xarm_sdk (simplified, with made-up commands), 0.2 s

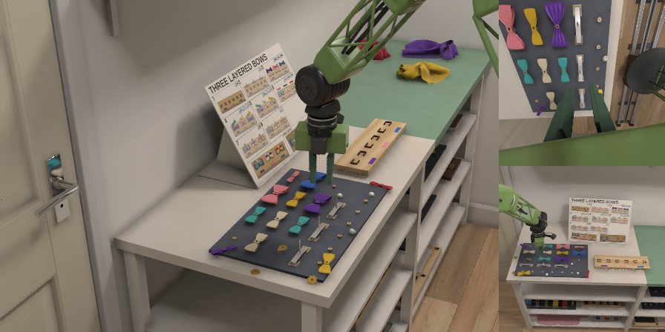R 738 88 142, 0 -1 -100, -79 -61 0, 26. Base. Camera -325 1056 910, 72 -52 -45, -60 -80 -3
arm.set_servo_cartesian([738.0, 88.2, 142.0, 179.9, -0.3, -52.4])
arm.set_gripper_position(209)
base.move(0.0, 0.0, 0.0)

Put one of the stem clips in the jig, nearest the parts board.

arm.set_servo_cartesian([721.1, 135.5, 126.5, 180.3, 0.2, -57.3])
base.move(0.0, -0.1, 0.0)
